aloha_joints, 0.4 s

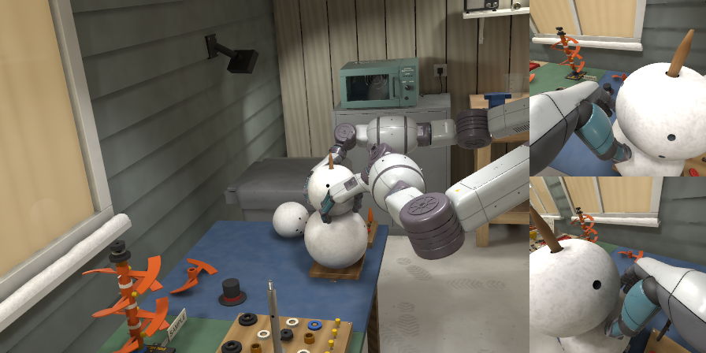R joints 81 6 -54 40 92 -67 -11, 865 114 205, -44 40 -80, 74 67 -7, 78, tips 21 9 154, 30 109 155, 6 107 154. L joints 69 52 -66 113 28 -81 120, 745 227 217, 35 -34 -87, -62 -78 5, 79, tips 21 -9 154, 30 -108 155, 6 -107 155. Torso joints 536. Base. Camera -136 1639 914, 61 -73 -32, -78 -61 -10
[1.209, 0.904, -1.155, 1.964, 0.483, -1.413, 2.097, 0.66, 0.021, -0.009, 0.154, 0.030, -0.108, 0.155, 0.006, -0.107, 0.155, 1.410, 0.107, -0.947, 0.694, 1.611, -1.178, -0.195, 0.66, 0.021, 0.009, 0.154, 0.030, 0.109, 0.155, 0.006, 0.107, 0.154, 0.536, 0.000, 0.000, 0.000]

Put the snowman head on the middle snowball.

[1.208, 0.919, -1.148, 1.981, 0.491, -1.417, 2.095, 0.75, 0.021, -0.003, 0.153, 0.030, -0.113, 0.154, 0.006, -0.113, 0.154, 1.422, 0.100, -0.942, 0.663, 1.614, -1.187, -0.213, 0.76, 0.021, 0.002, 0.154, 0.030, 0.113, 0.155, 0.006, 0.113, 0.154, 0.536, 0.000, 0.000, 0.000]
